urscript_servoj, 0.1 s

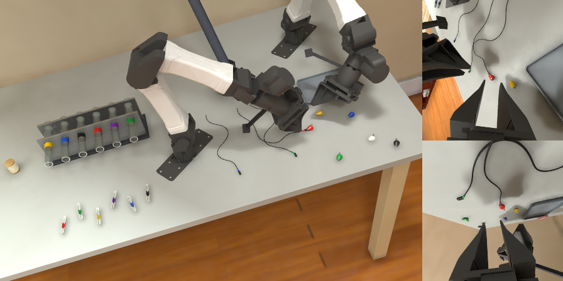R joints 38 -12 136 12 81 -9, 316 -79 65, 45 53 -72, -76 65 0, 30. L joints 28 24 97 51 52 30, 317 25 73, -19 -60 -78, -5 80 -60, 30. Camera 829 -808 1126, -50 40 -77, 76 62 -17
servoj([0.6568, -0.2009, 2.3819, 0.2057, 1.4209, -0.1513]) # right
rq_move(153) # right
servoj([0.4867, 0.4160, 1.6991, 0.8886, 0.9029, 0.5202]) # left
rq_move(154) # left

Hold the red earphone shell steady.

servoj([0.5911, -0.2610, 2.3424, 0.3150, 1.3797, -0.2023]) # right
servoj([0.4626, 0.3559, 1.7005, 0.9676, 0.9001, 0.4887]) # left
